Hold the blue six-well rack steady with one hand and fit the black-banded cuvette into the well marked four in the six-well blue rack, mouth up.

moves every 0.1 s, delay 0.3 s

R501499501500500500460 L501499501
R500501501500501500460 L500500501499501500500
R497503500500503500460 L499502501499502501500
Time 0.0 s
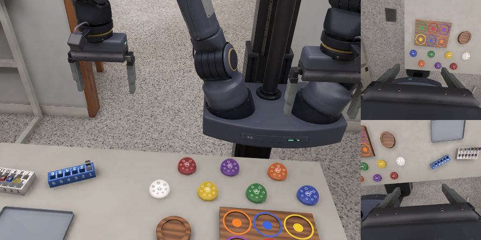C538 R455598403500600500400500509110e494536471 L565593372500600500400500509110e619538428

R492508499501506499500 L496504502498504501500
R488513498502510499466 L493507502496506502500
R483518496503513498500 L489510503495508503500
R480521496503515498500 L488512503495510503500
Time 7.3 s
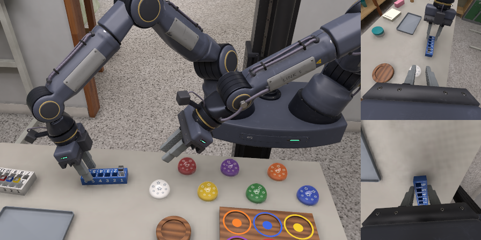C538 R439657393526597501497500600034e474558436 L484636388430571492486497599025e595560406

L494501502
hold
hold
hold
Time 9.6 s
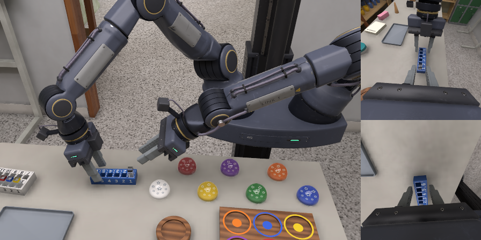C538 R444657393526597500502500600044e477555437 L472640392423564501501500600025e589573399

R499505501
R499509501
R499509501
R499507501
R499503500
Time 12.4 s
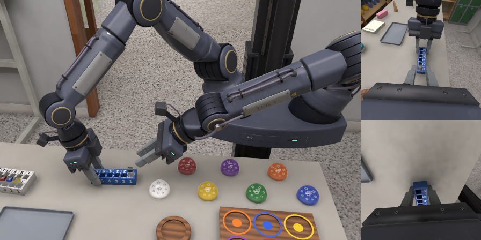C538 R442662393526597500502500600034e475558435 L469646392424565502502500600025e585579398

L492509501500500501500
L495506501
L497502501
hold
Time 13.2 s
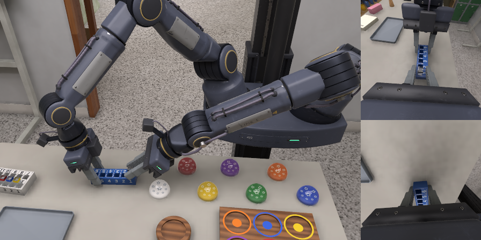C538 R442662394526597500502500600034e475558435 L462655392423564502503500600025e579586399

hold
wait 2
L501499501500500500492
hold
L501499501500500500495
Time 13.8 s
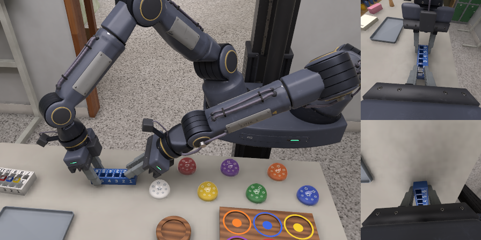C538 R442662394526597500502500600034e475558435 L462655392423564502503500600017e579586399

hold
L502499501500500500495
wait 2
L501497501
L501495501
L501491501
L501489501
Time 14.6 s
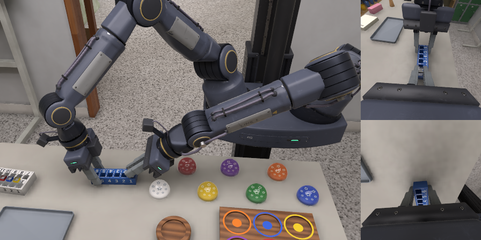C538 R443662394526597500502500600034e475558435 L462655392423564502502500600012e579586399

L501487501
L500488501
L495490501
L488492501
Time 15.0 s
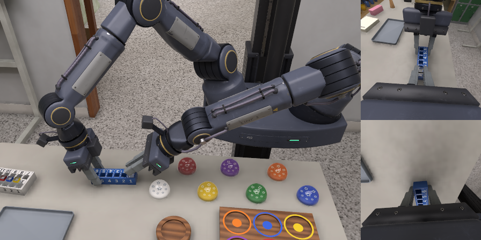C538 R443662394526596500502500600034e475558435 L462651392423564502502500600012e580584399

L481496502
L477500502
L478502502
L481502501
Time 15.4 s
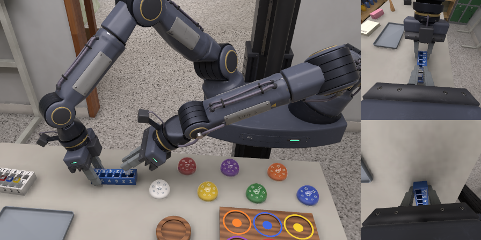C538 R442662393526597500502500600034e475558435 L458647392423564502503500600012e576585401

L489502501
L495502501
hold
hold
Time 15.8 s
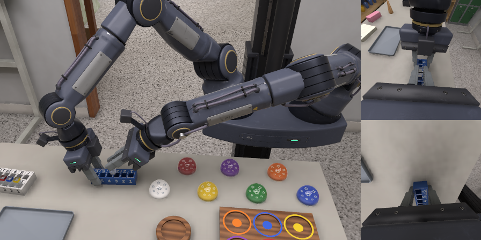C538 R442662393526597500502500600034e475558435 L450648392423564502503500600012e570591404

hold
hold
hold
L501499501
L500500501
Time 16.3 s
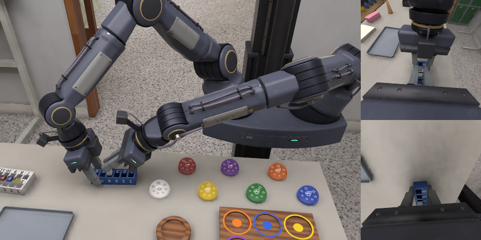C538 R442662393526597500502500600034e475558435 L448649392423564502502500600012e568592405

L500501501
L501502501
L501502501
L501502500
L501501500
hold
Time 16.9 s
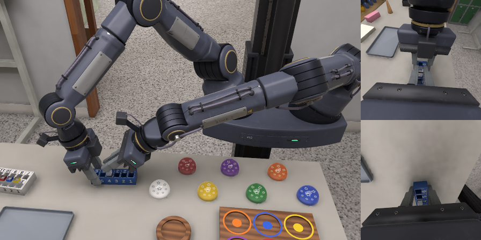C538 R442662393526597500502500600034e475558435 L448650392423564502502500600012e568593405

hold
L501499501
hold
L501501501
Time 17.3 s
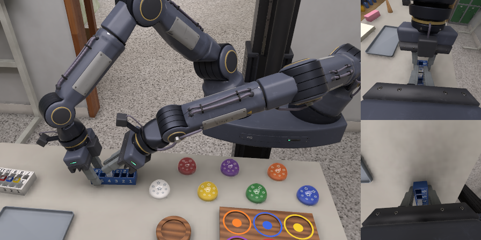C538 R442662393526597500502500600034e475558435 L448651392423564502502500600012e568594405

L501504501
L501505501
L501505501
L501505501
L501505501
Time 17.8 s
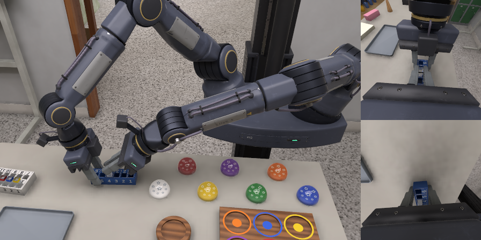C538 R442662393526597500502500600034e475558435 L448653392423564502502500600012e568594405

L501503501
L501502501
hold
hold
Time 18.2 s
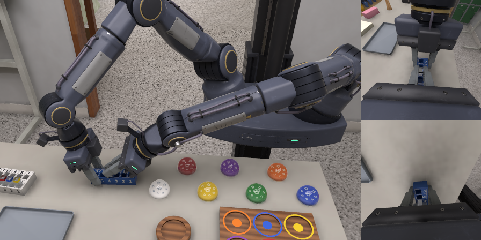C538 R442662393526597500502500600034e475558435 L448655392423564502502500600012e568595405

hold
L501501501500500500513
hold
hold
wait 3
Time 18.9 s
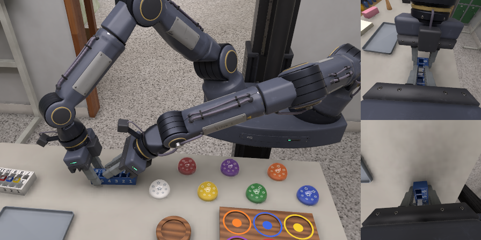C538 R442662393526597500502500600034e475558435 L448655392423564502502500600023e568596405

L503497501
L506494501
L514489500
L524484500
L534482500
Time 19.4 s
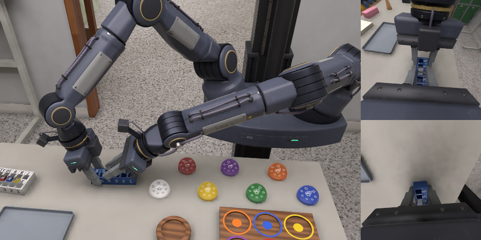C538 R442662393526597500502500600034e475558435 L449655392423564502502500600025e568595405

L541483500
L539486499
L528491500
L516495501
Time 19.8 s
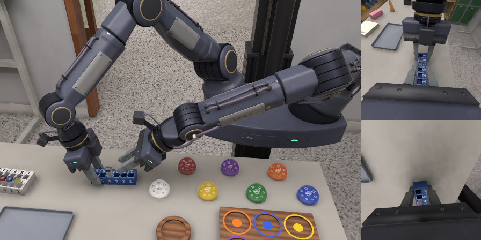C538 R442662393526597500502500600034e475558435 L462648392423564502502500600025e581582400

L507498501
hold
hold
hold
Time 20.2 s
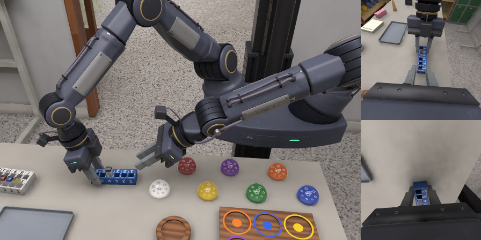C538 R443662394526597500502500600034e475558435 L470645391423564502502500600025e587577398

R501496501
R500493501
R495489500500498500500
R487487500500495500500
R475490499500491500500
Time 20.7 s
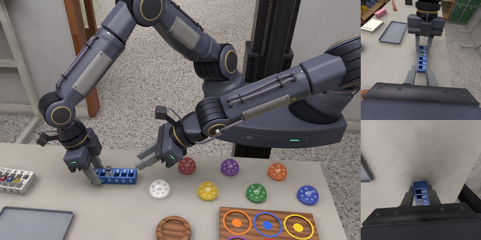C538 R442661394526597500502500600034e475557435 L470645391423564502502500600025e588577398

R465495498500487500500
R458498498500485500500
R458499499500485500500
R464503499499487501500
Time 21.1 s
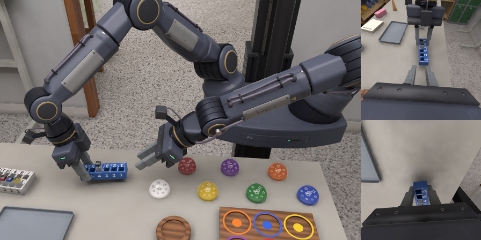C538 R434657393526597503491500600034e473560435 L470645391423564502502500600025e587577398

R472506499499490501500
R483508500500494501500
R493509500500497500500
R499507500
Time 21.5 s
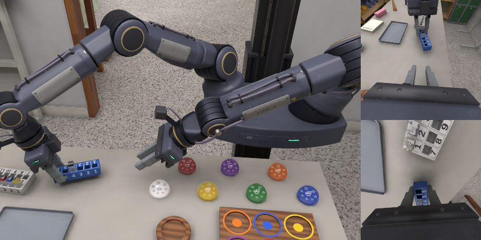C538 R417658392525596508471500596034e464574430 L470645391423564502502500600025e588577398

R501504501
hold
hold
R501499501500500501531
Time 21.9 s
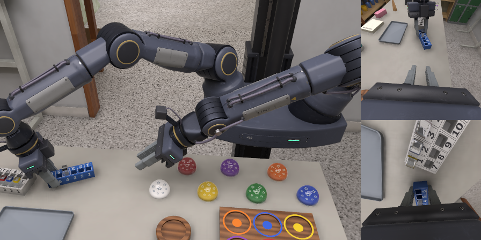C538 R413662391525596509467500594034e461581428 L470645391423564502502500600025e588577398

hold
hold
hold
hold
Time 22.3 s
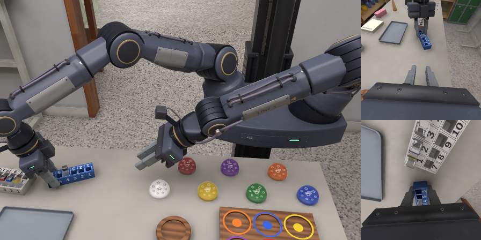C538 R413662391524597509467500594034e461581428 L470645391423564502502500600025e588577398

hold
hold
R501495501
R501489501
R500481500
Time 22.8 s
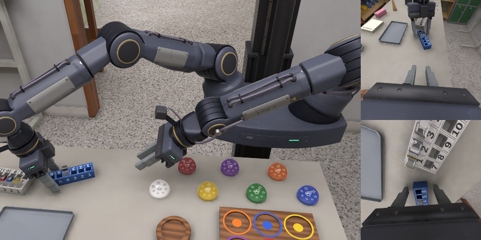C538 R413662391524597509467500594065e461581428 L470645391423564502502500600025e588577398

R500475500
R503469502
R505464504
R508462506
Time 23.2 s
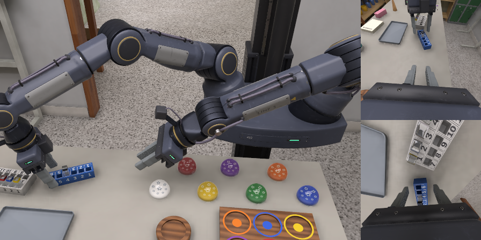C538 R413657391524597509467500594065e462579429 L470645391423564502502500600025e588577398

R509463507
R508472506
R506482504
R503491503
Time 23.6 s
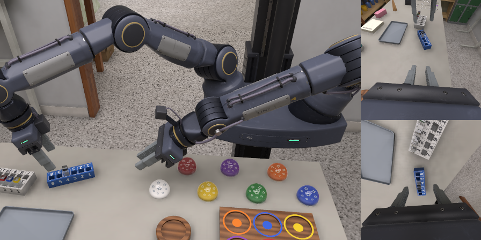C538 R415641393524597509467500594065e465572431 L470645391423564502502500600025e588577398

hold
R501499501
hold
hold
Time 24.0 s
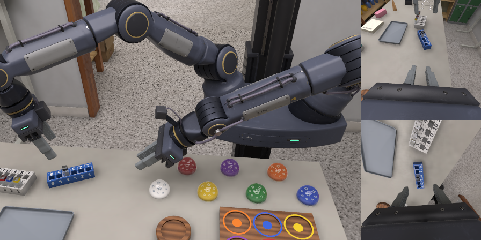C538 R417635394524597509467500594065e467567434 L470645391423564502502500600025e588577398

hold
hold
hold
hold
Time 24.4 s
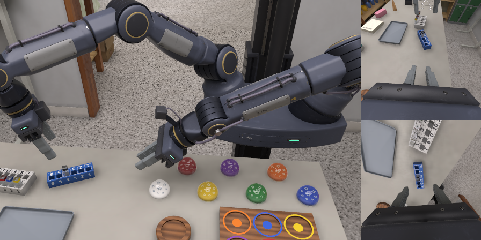C538 R417635394524597509467500594065e467567434 L470645391423564502502500600025e588577398

hold
hold
hold
hold
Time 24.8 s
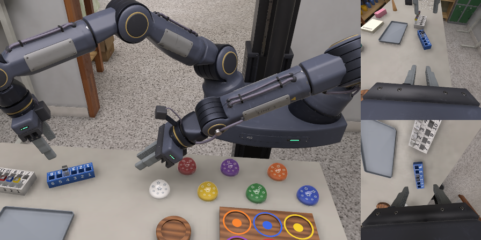C538 R417635394524597509467500594065e467567433 L470645391423564502502500600025e588577398

done
